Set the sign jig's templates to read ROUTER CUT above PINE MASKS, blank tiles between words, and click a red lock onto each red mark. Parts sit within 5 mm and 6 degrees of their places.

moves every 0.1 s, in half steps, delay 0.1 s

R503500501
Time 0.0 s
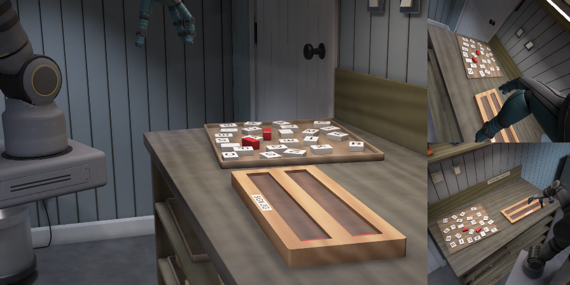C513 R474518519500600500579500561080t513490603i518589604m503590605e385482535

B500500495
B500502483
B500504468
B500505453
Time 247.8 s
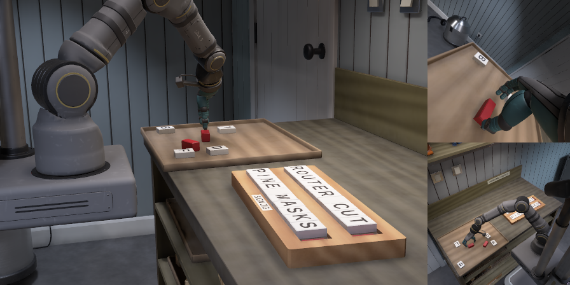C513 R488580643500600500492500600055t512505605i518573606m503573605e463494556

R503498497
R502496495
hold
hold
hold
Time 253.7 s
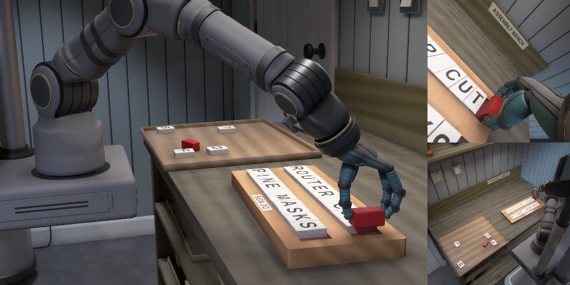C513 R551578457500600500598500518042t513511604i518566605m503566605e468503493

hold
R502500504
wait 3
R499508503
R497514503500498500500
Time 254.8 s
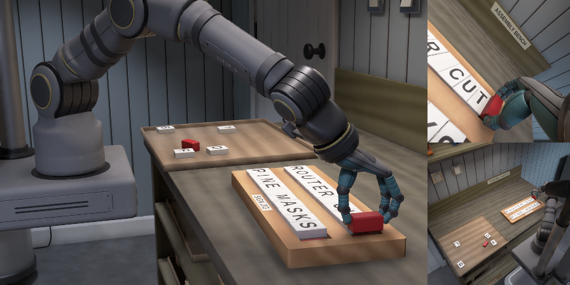C513 R551581458500600500598500518042t513511604i518566605m503566605e468504493

R500508500
R500506500
hold
hold
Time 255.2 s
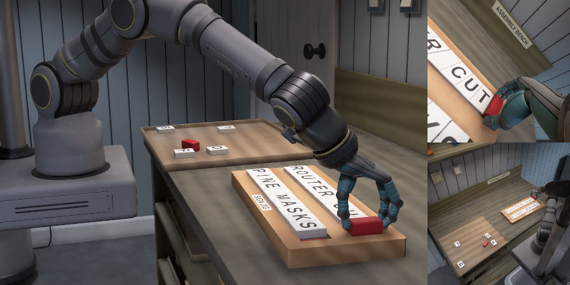C513 R551582458500600500598500518042t512511604i518566605m503566605e468504493

hold
R500502500t500524495i500485497m501490498
R500506500t502536489i499477494m501486496
R500512500t503537488i499476493m501485496
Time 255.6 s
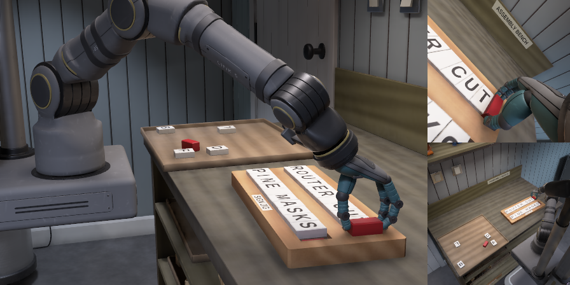C513 R551583458500600500598500518041t512512604i518565605m504566605e468504493

R500518500t503538488i499475493m500484496
R500524500t503538487
R500530500t504538487
R500534500m500486496
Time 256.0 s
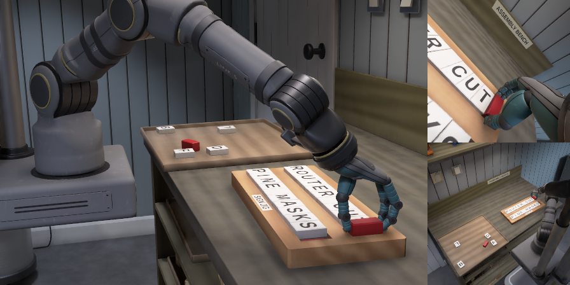C513 R551583458501600500598499518040t512512604i517565605m503565605e468505492

R500536500
hold
hold
hold
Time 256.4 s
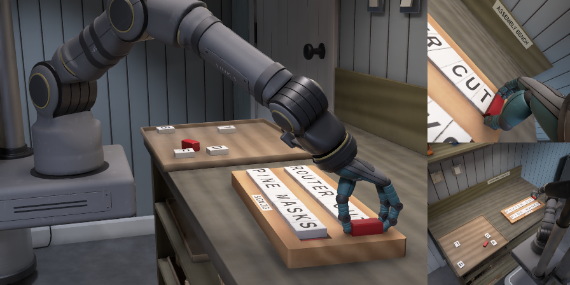C513 R551584458501600499598499518040t512512604i517565605m503565604e468505492

R500520500
R499508498
R499500498
R499494498
R500494500
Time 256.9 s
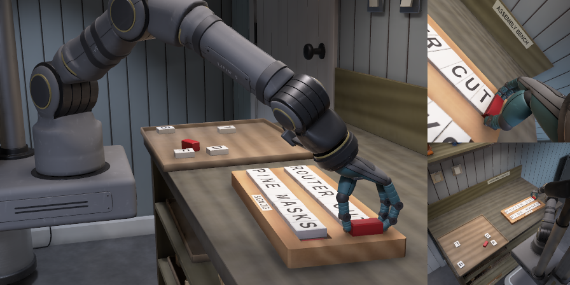C513 R551583458500600500598500519040t512512604i517565605m503565605e468505493

hold
R500496500
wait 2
R500498500t502521497i500487498m500493499
R500500500t500499500i500499500m500499500
Ri500501500m500501500
Rt500499500i500501500m500501500
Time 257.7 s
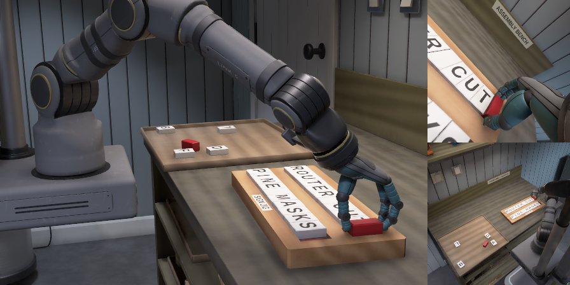C513 R551583458500600500598500518044t512509604i517566605m503566605e468504493

Rt500499500i500502500m500502500
Rt500498500i500502500m500503500
Rt501493500i500508500m500508500
Rt501495500i500507500m500506500
Rt501498500i500503500m501502500
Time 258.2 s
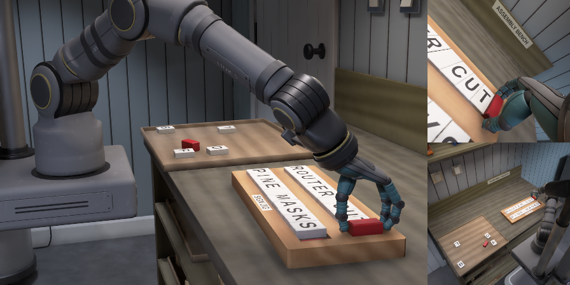C513 R551583458500600500598500518056t512504604i517573605m503573605e468504493

hold
R500494500t500502500
R500486500
R500478500
R500472504
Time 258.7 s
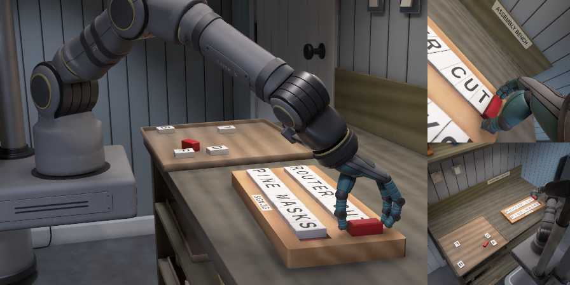C513 R551581458500600500598500518055t512505604i517573605m504573605e468504493

R496472515500496500500
R490474531500490500500
R481480564500478500500
R472486597500466500500
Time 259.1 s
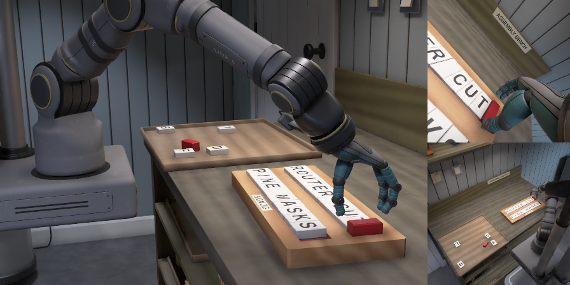C513 R549577463500600500597500524054t512506604i517573605m504573605e465499495

R462492628500454500500e473450537
R454496644500448500500
R452500654501446502500
R448500656501444502500
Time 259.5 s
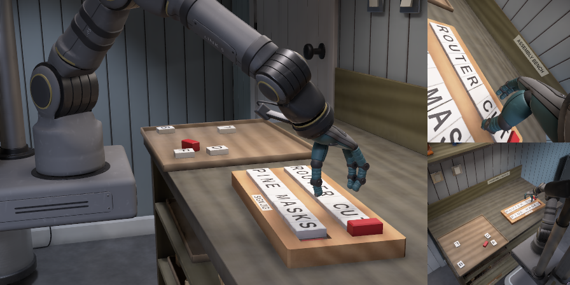C513 R542576487501600500586500551054t512506604i517573605m504573605e460490502

R446500657501444502500
R445500655501444502500
R443500654501444502500
R440500653501442502500
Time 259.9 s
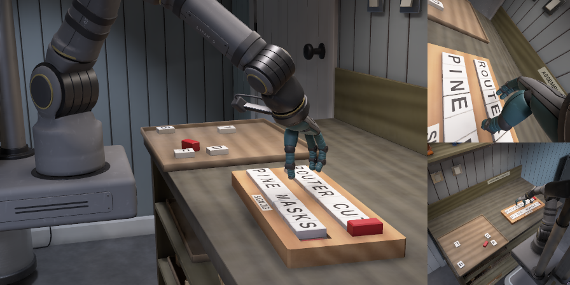C513 R532576514500600500564500577054t512506604i517573605m504573605e456484509

R439500651500444500500
R437500650500444500500
R433500647501444502500
R431500646501444502500
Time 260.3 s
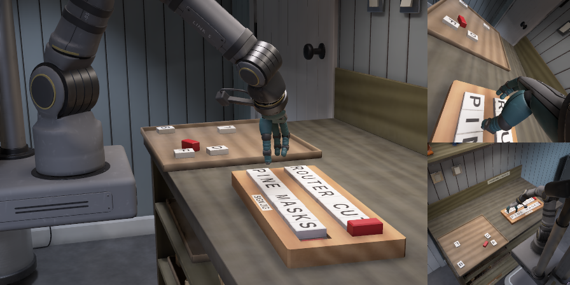C513 R521576541501600499534501594054t512506604i517573605m504573605e453481516

R430500644503444501500
R427498643503444501500
R424498641501446502500
R421500640500446500500
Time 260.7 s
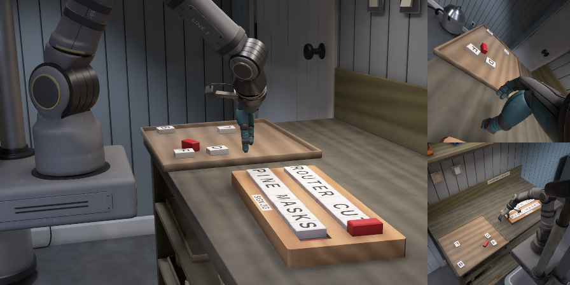C513 R508576567500600500500500600054t512506604i517573605m504573605e453480522

R419502640500446500500
R418502639503444501500
R418506639503444501500
R417512635501446502500
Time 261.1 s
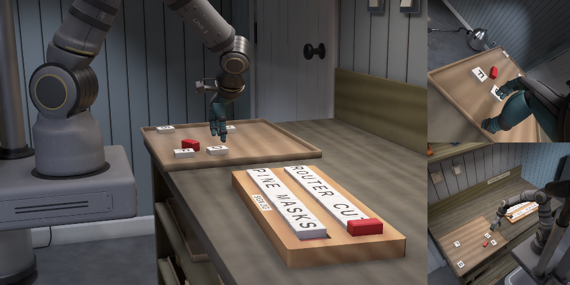C513 R494576592500600500467500594054t512506604i517573605m504573605e457482529

R420518627500450500500
R429518614500454500500
R446516584502466499500
R466512555502478499500
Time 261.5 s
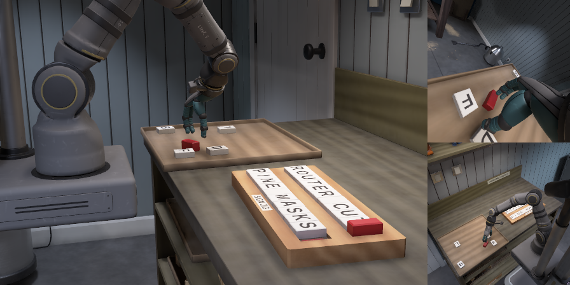C513 R481579612500600499442501581054t512506604i517573605m504573605e465488539

R483506525
R495502509
hold
R502500499501500502500
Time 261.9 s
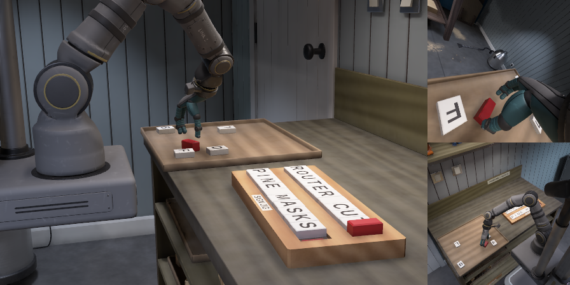C513 R479580616501600500438501579054t512506604i517573605m504573605e466489541

hold
hold
R499508498
R499520498
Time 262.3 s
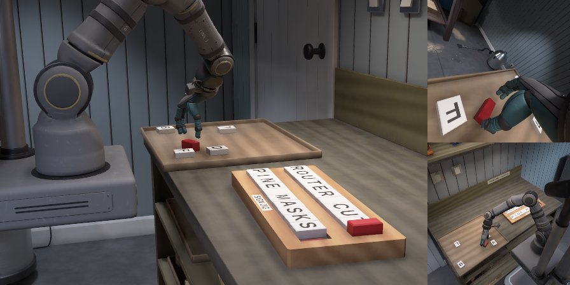C513 R479581616500600500438500579054t512506604i517573605m504573605e466490541

R499528498
R501528497
R501520497
R501514497t500503500i500498500m500497500
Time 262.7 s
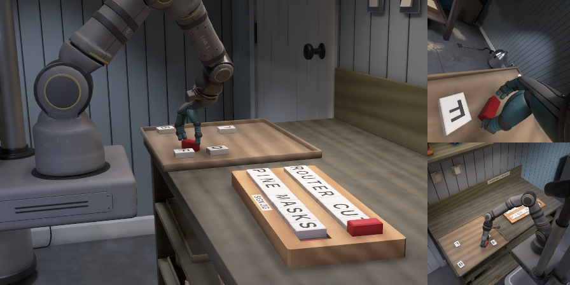C513 R479586616500600500438500578054t512506604i517573605m504573605e469492541

R502508499t500505500i500495500m500495500
Rt500505500m500495500
Rt500505500i500495500m500495500
Rt500504500i500495500m500495500
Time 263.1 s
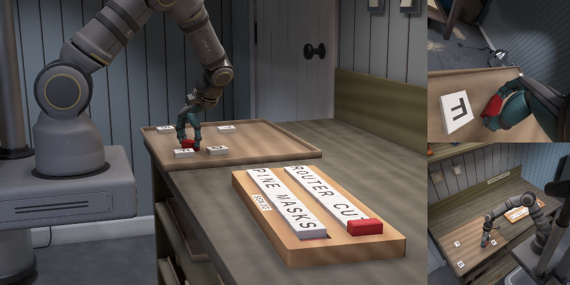C513 R479587616500600500438500579045t513510605i517568605m504568605e469492542

Rt500499500i500495500m499500500
Rt500503500i500499500m500499500
Rt500509499i500497499m500498499
Rt501515498i500494499m500496499
Rt501515498i500492499m500495499
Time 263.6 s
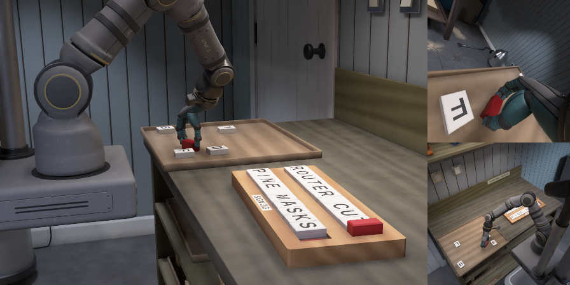C513 R479587616500600500438500579043t513511604i517567605m503567605e469492542

R499500498i500491499m500494499
R500500496t501514498m500493499
hold
Ri500491499m500494499
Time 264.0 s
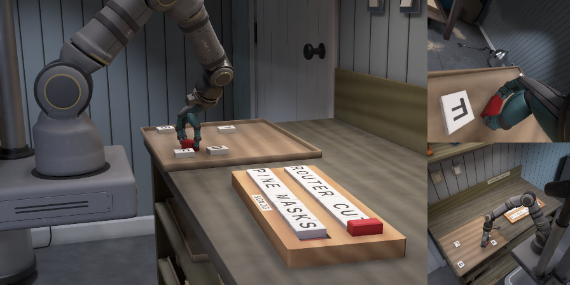C513 R479587615500600500438500579042t513512604i517566605m503566605e469492542

hold
hold
R499488498
R500476496
R500460496
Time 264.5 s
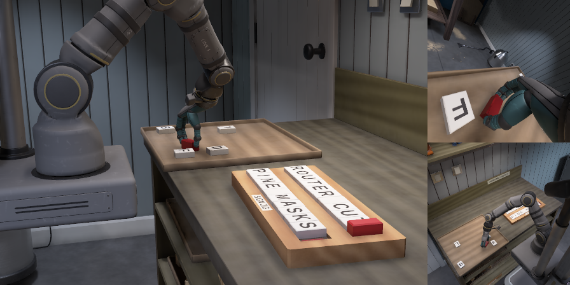C513 R479585615500600500438500578042t513511604i518566605m503566605e468491541

R505450491500502500500
R517448475500508500500
R533452452500518500500
R555464418500532500500
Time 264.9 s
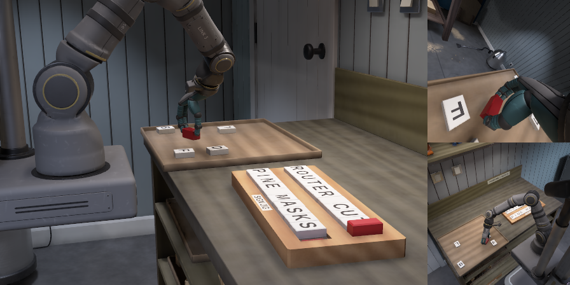C513 R481577611500600500442500581042t513511604i518566605m503566605e463487537

R573476390500544500500
R584488367500554500500
R588494356500558500500
R588498352500558500500
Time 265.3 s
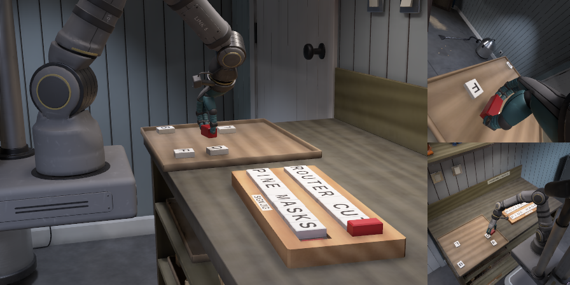C513 R495574590500600500469500595042t513511604i518566605m503566605e456481527

R586500351500558500500
R580500349498558501500
R578500348498558501500
R572500346498558501500
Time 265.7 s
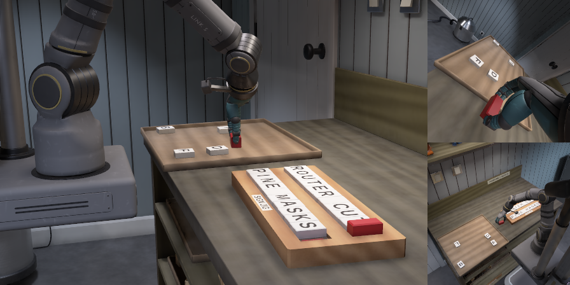C513 R509574563500600500504500600042t513511604i518566605m503566605e452480521

R567500344500560500500
R559500341500560500500
R555498341499560498500
R548500340497558499500
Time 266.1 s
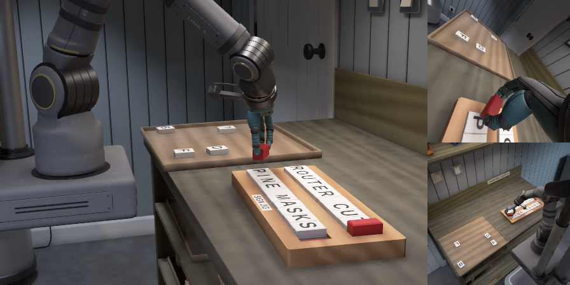C513 R521574536500600501540499592042t513511604i518566605m503566605e451480515

R542500338498558501500
R536500334500558500500
R531500332500558500500
R526500332497558499500
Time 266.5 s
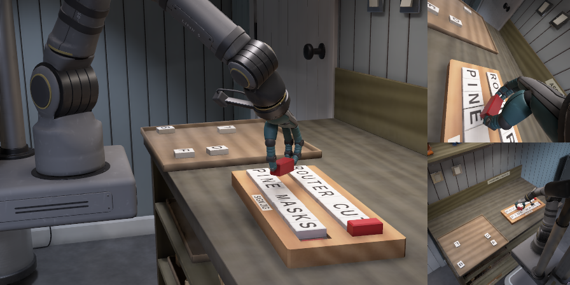C513 R527574506500600501569499572042t513511604i518566605m503566605e451483508

R522502332498560501500
R517506330498560501500
R512512329500558500500
R510516339499554498500
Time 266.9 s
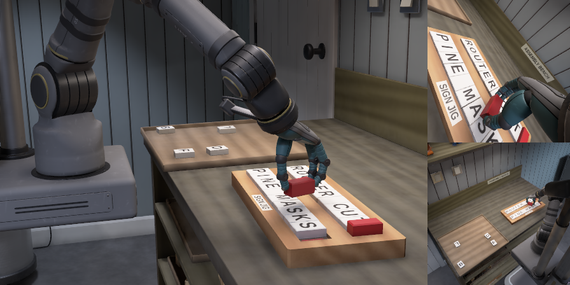C513 R530575476500600501590500543042t513511604i518566605m503566605e454487500

R509518357499548498500
R508514393497536499500
R506510431498524501500
R505506467
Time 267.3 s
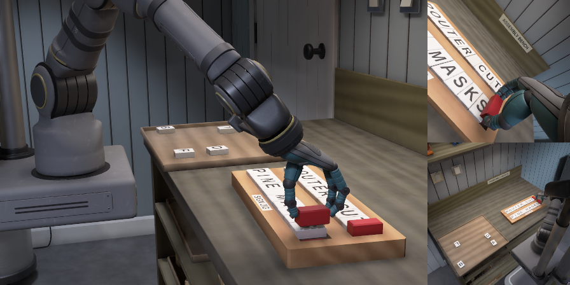C513 R532577455500600500598500520042t513511604i518566605m503566605e456493494

R503502488500506500500
R502500499499502498500
hold
hold
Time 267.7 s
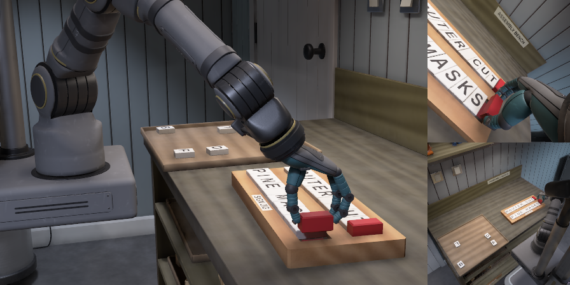C513 R532578453500600500599500517042t513511604i518566605m503566605e457494493

R498508501
R498516501
R500518504500498500500
R499516507
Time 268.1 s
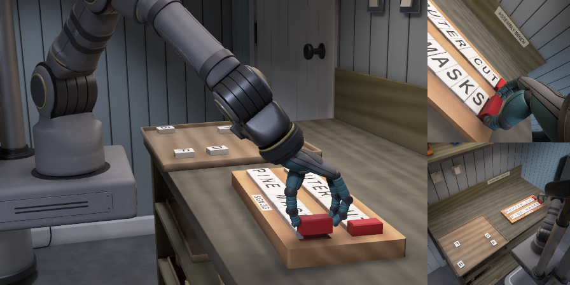C513 R532580454500600500598499518042t513511604i518566605m503566605e457494493

R501512506
R499512503
R501508502
hold
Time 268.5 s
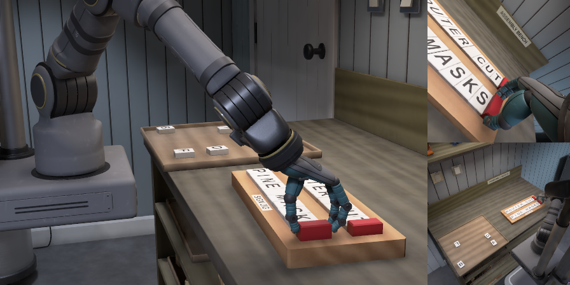C513 R531582454501600500598499518042t513511604i518566605m503566605e457495492

R500504500
hold
hold
hold
hold
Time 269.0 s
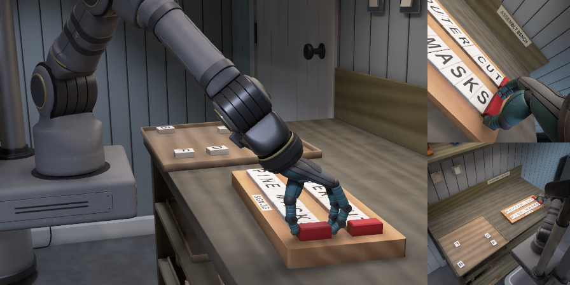C513 R531582454501600500598499518042t513511604i518566605m503566605e457495492

hold
R501500502
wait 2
R501502502t501524495i499485497m501491498
R500506500t502536489i499477494m501486496
R500514500t503537488i499476494
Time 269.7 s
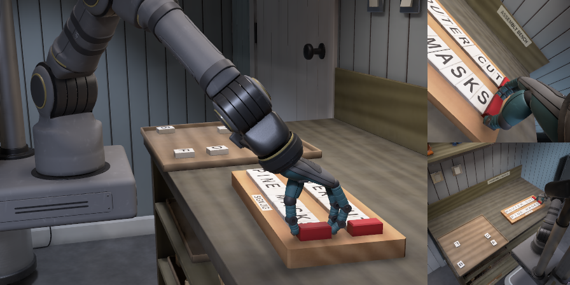C513 R531583454501600500598499518041t513512604i517565605m504566605e457495492

R500520500t503538487i500475493m500485496
R500526500
R500532500
R500534500
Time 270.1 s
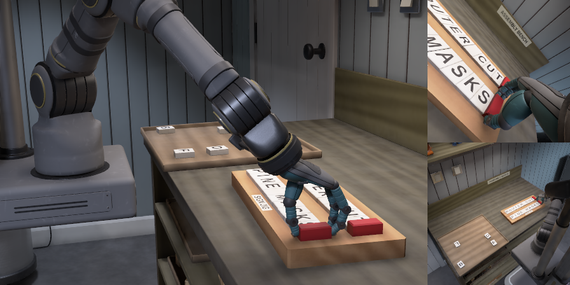C513 R532583454501600500598499518040t513512604i518565605m504566605e457495491

R500536500
R500536500502500504500
hold
hold
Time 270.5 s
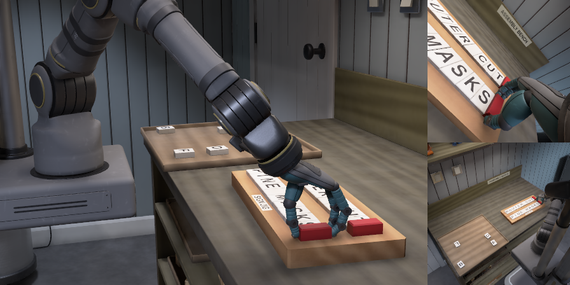C513 R532584454501600500598499518040t513512604i518565605m504565604e458496491

hold
R498520501
R498508501
R500500500
R500494500
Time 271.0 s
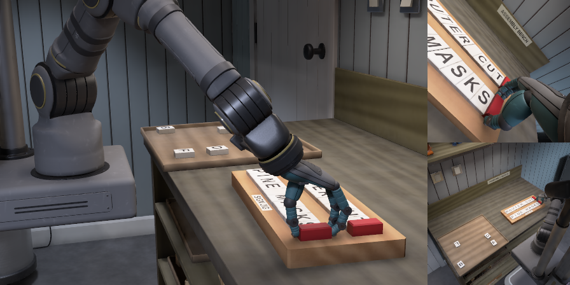C513 R532583454500600500598500518040t513512604i518565605m504565605e457495492

hold
R498496501
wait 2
R500500500t503530492i499481496m500489497
Rt501510499i500493499m500496499
R500502500t500499500i500501500m500501500
Rt500499500m500501500
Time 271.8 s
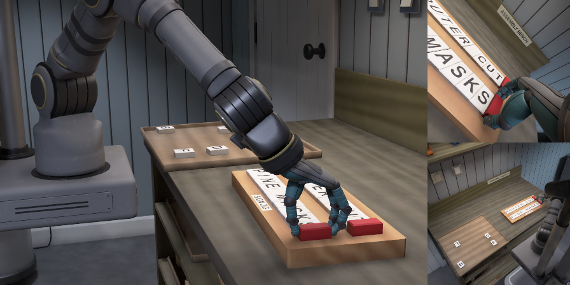C513 R532583454500600500598500518042t513511604i517566605m504566605e457495492

Rt500499500i500502500m500502500
Rt500498500i500502500m500502500
Rt500494499i500505500m500505500
Rt500494500i500507500m500507500
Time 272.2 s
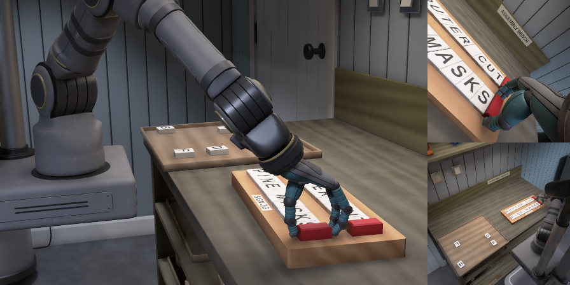C513 R531583454500600500598500518049t513508604i518569605m503569605e457495492

Rt500497500i500505500m500504500
R500498500i500501500m500501500
R500494500t500501500
R500486500t500501500
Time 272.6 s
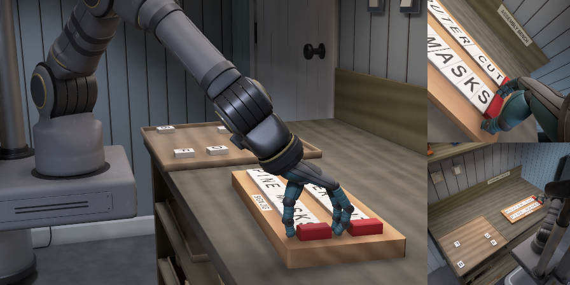C513 R531583454500600500598500518056t513505604i518573605m503573605e457495492

R501478502
R500472504
R501472517
R504474527
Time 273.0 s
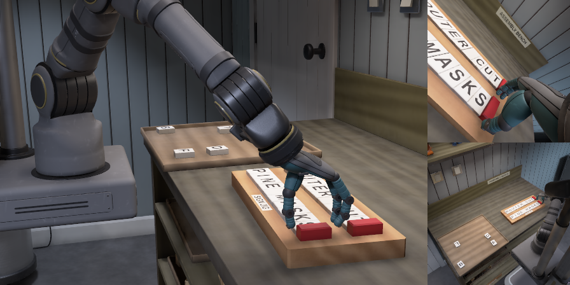C513 R531579455500600500598500518055t513505604i518573605m503573605e456493494

R505482524
Re492492502
R501498513t500504500i500496500m500497500
R507496549t500509500i500491500m500492500e485484511
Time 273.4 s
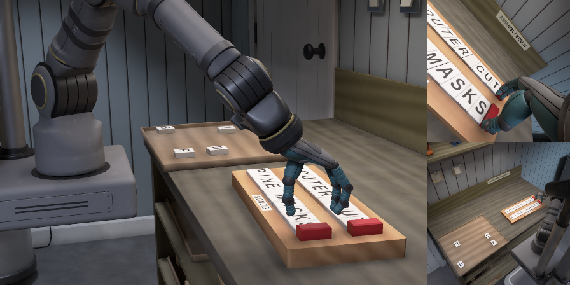C513 R532576459500600500598500518054t513506604i518572605m503572605e455491495

R513494595t500513500i500487500m500488500
R518496639500498500500t500512500i500488500m500488500
R519498663t500510500i500490500m500489500
R517500672t500507500i500495500m500495500
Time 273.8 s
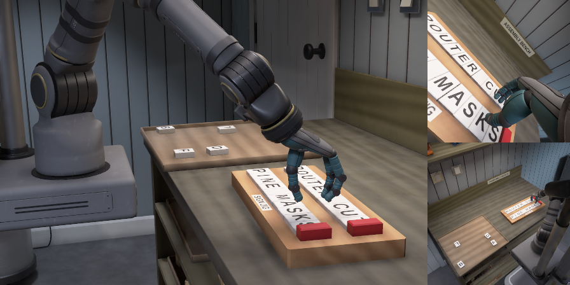C513 R535576479500600500598500518026t513519604i518558605m503559605e453485503

R514500674t500502500i500497500m500496500
R508500672500498500500t500503500
R505500669t501507498i500494499m500496499
R499498666t500501500i500499500m500499500
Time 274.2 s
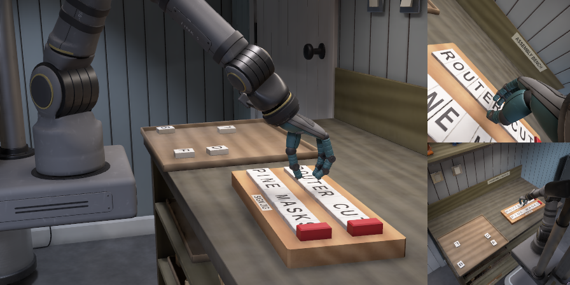C513 R537576510500600500598500519017t513524604i518554605m504554605e451481514

R493498662t501508498i500495499m500497499
R485498659500498500500t500498501i500502500m500501500
R479500655
R472500649t499496501i500503501
